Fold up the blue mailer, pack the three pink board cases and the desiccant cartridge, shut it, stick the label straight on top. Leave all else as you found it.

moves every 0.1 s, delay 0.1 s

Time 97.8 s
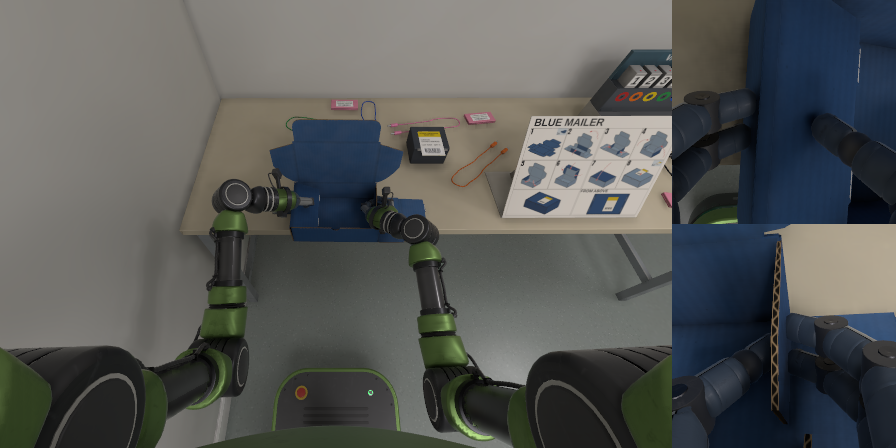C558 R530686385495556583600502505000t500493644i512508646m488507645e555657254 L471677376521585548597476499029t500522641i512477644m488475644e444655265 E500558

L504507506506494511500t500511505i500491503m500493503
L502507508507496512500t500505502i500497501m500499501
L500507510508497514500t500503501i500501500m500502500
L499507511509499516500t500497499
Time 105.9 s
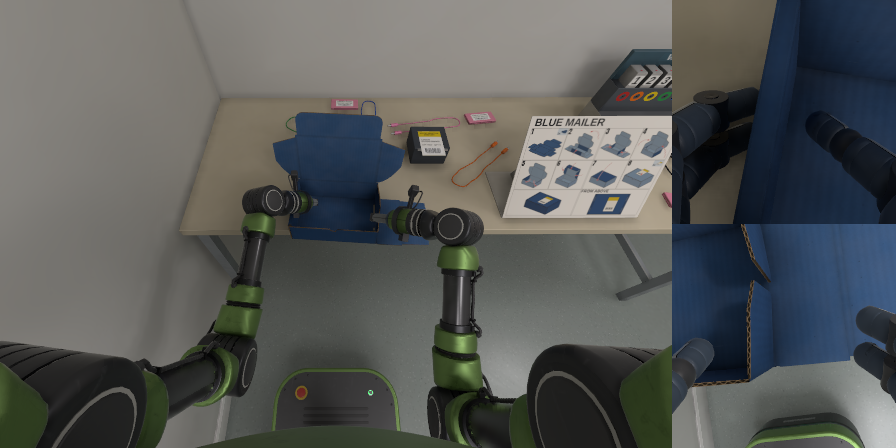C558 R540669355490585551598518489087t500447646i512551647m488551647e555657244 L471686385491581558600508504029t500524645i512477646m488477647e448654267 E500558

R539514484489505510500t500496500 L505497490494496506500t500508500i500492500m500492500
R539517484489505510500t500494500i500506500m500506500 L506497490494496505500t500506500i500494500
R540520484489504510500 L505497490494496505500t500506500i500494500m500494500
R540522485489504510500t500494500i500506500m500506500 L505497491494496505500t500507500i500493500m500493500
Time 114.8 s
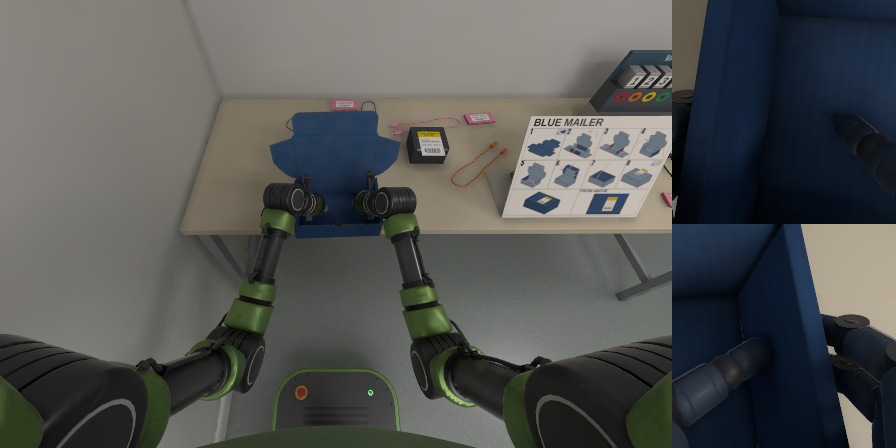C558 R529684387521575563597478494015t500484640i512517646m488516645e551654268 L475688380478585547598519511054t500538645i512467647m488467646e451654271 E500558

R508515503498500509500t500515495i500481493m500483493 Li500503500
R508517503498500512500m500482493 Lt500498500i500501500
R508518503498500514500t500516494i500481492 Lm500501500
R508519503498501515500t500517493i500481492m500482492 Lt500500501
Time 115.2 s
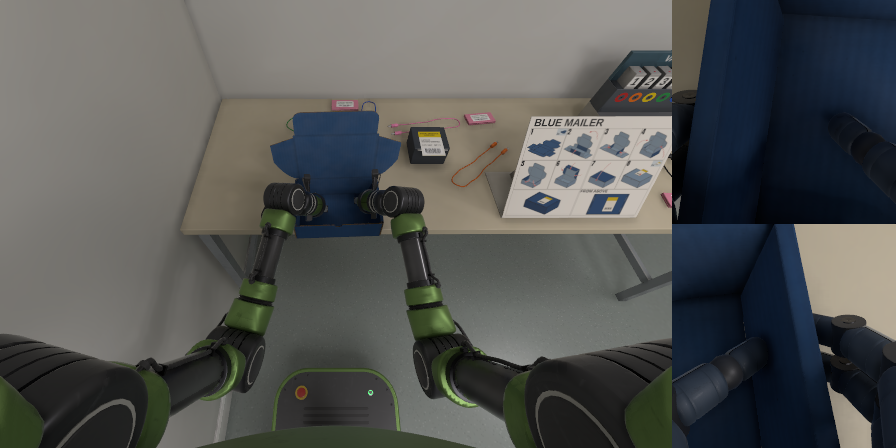C558 R529684387513577563599488494014t500483641i512515645m488515645e552655268 L475688380478586547597520510049t500535644i512469646m488469646e451654271 E500558

R508518503498501511500 Lm500499500
R507518503t500519493i500481492m500481492 Lt500501501i500499500
Rt500521492m500481492
hold
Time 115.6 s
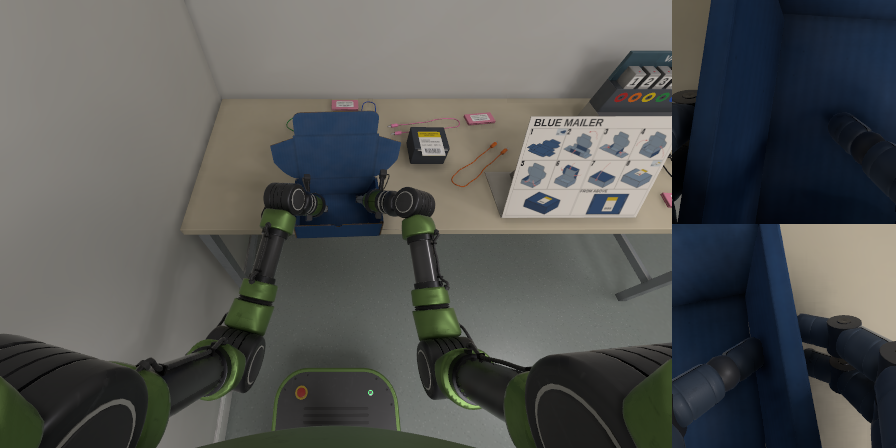C558 R530684388504578563600500494014t500482640i512513644m488514644e553655268 L475688380478585547597520510050t500535645i512468646m488468646e451654271 E500558

Rt500523491i500481492m500480492
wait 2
R505518506498499498500
R504518511498497497500
R503519515498495496500
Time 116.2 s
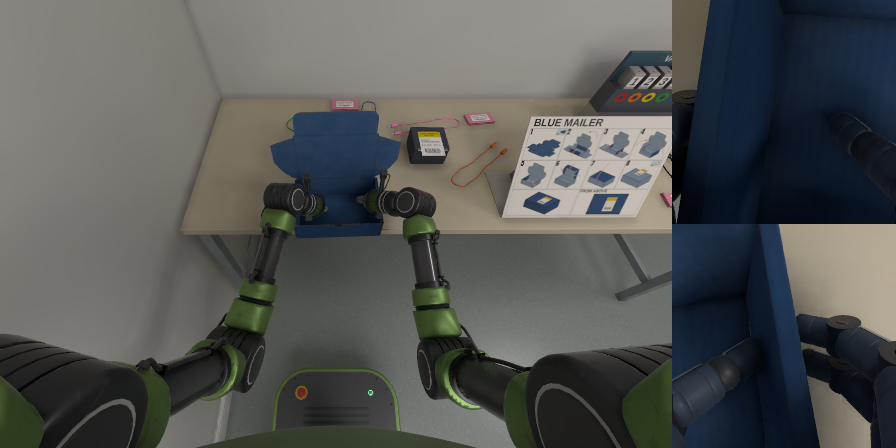C558 R530685388503577563600499496014t500482640i512513644m488514644e554655268 L475688381477585547597520511051t500536645i512468646m488468646e451654271 E500558

R503519518498495496500
R502519518497494495500 Lt500503500i500495500m500495500
R501520517497495495500 Lt500504500i500494500m500494500
R501520514497496498500
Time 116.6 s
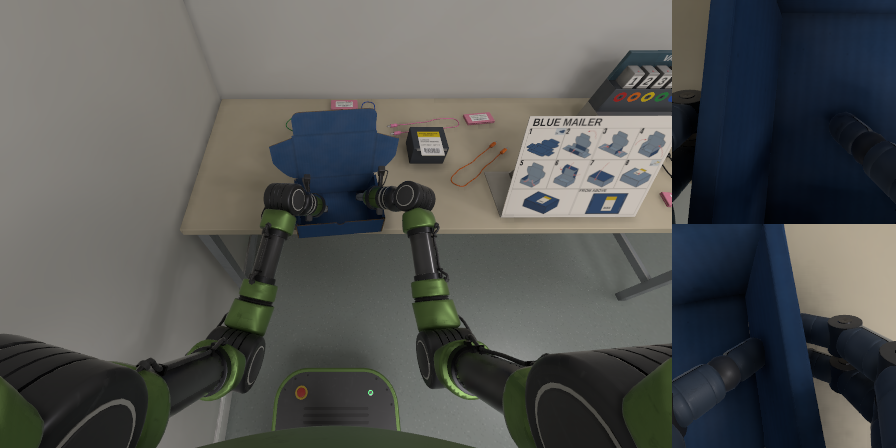C558 R529685392502577563600495502014t500483640i512514645m488514645e553653273 L474688381477585547597520511055t500537645i512465646m488465646e450654271 E500558

R502520510497498501500 Lt500504501
R502520506497499504500
R502519506497500505500 Lt500504501
R502519506498500504500 Lt500504501
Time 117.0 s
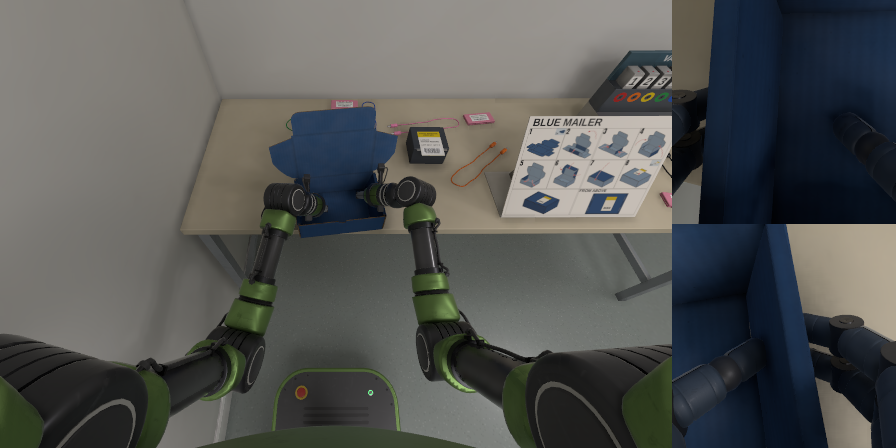C558 R530685394499578563600498504014t500483639i512514645m488515645e553653275 L474688381477585547597520511059t500538645i512462646m488462646e451654271 E500558

hold
hold
R501519505 Lt500504501
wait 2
R500503503499500500500 Lt500504501
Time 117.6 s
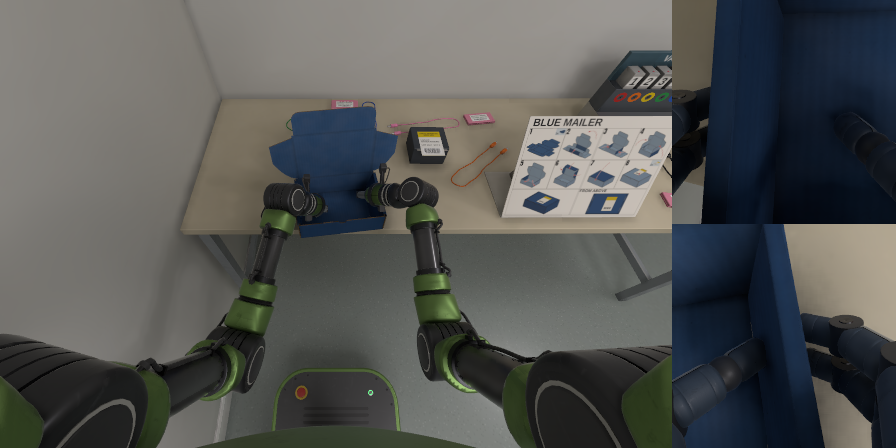C558 R530685394498577563600500504014t500483639i512514645m488515645e553653275 L474688381477585547597520511059t500539645i512462646m488462646e450654271 E500558

hold
hold
Lt500505501
Ri500479490m500478490
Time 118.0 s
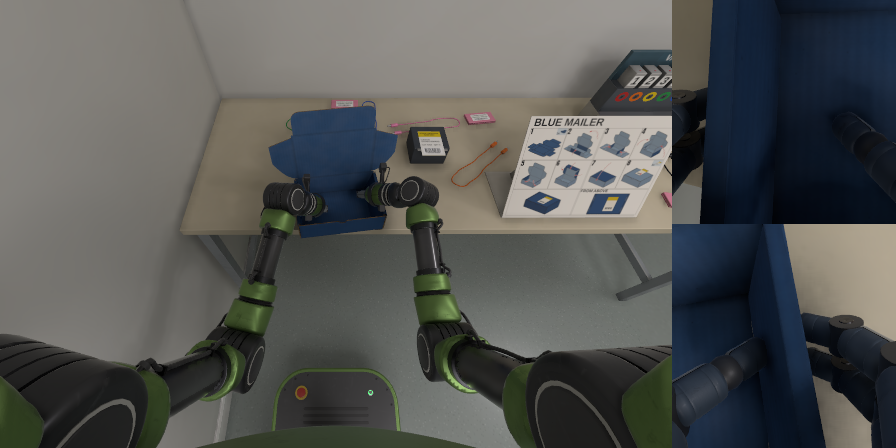C558 R529684393498578563600499505014t500484640i512514645m488516645e553653274 L474688380478586547598520510058t500538645i512462646m488462646e450654270 E500558

Lt500506501
R500500501500500500500
hold
Lt500507501
R500501501
R500500500
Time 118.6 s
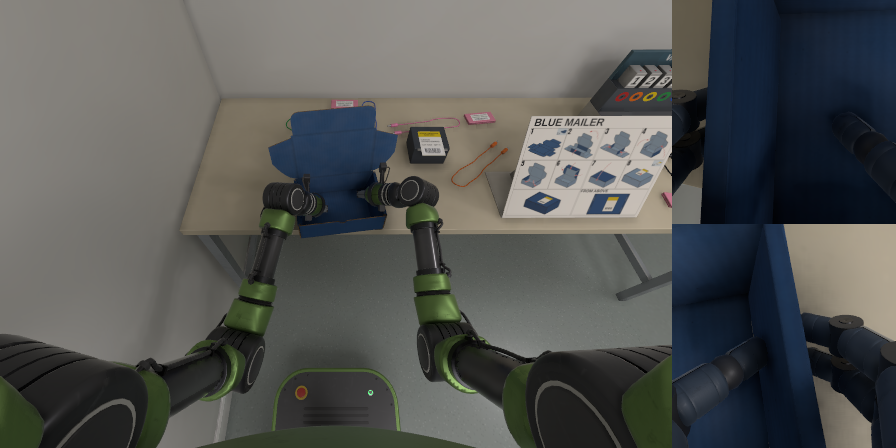C558 R529684393498578563600499505014t500484641i512514645m488516645e553653273 L474688380478586547598520510058t500538645i512462646m488462646e450654270 E500558

Lt500508501
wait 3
R500510502499500499500 Lt500509501
R500519503498501498500
R500521503498501497500
R501520503498501496500
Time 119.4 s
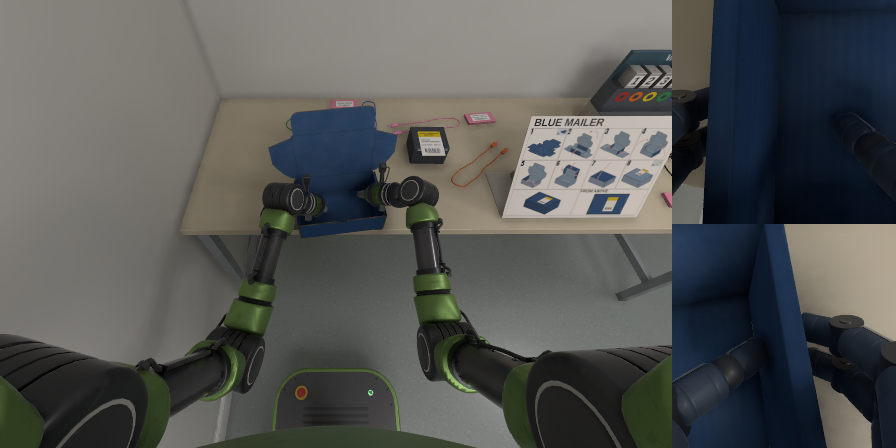C558 R529685393498577563600499505014t500484640i512515645m488516645e553653274 L474688380478585547598520510059t500539646i512462646m488462646e450654270 E500558

R501520503498500495500
hold
R501519502498500498500
R502519502497501501500
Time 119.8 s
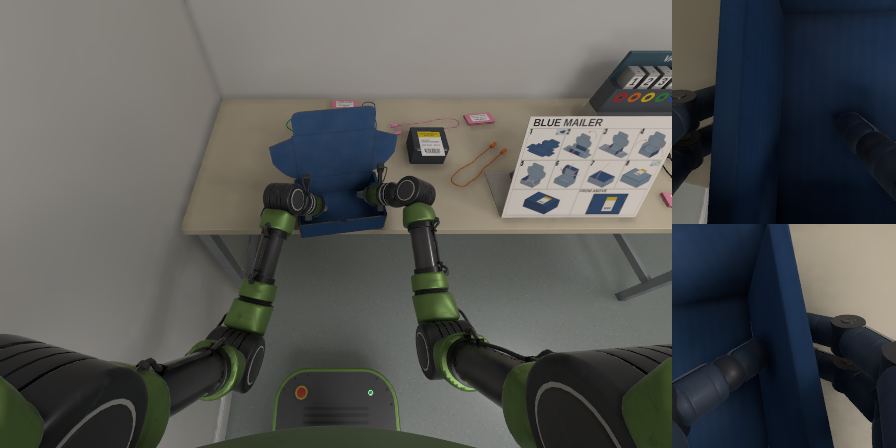C558 R529685394501577564600495505014t500485640i512516645m488516645e553653275 L474688381477585547597520511060t500540646i512462646m488462646e451654271 E500558

R503519502497501504500
R503519502497500505500
hold
hold
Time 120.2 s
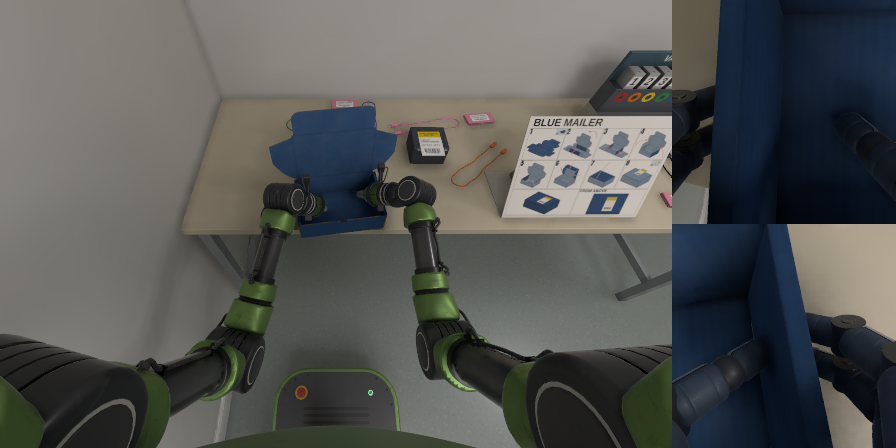C558 R530685394499577563600498504014t500485640i512515645m488516645e553653275 L474688381477585547597520511060t500540646i512462646m488462646e451654271 E500558

Lt500506500
hold
hold
R501502503500500500500
hold
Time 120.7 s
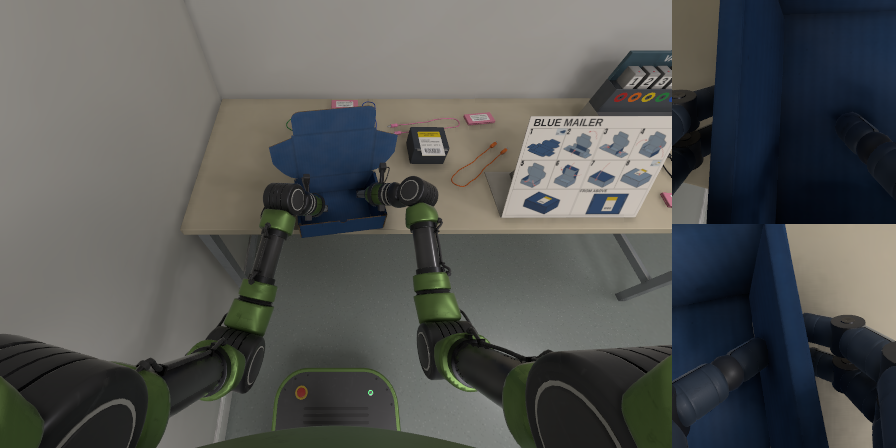C558 R530685394498577563600499505014t500485640i512515645m488516645e554653275 L474688381477585547597520511060t500540645i512462646m488462646e451654271 E500558

hold
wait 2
R500504501
R500500500500500500500
hold
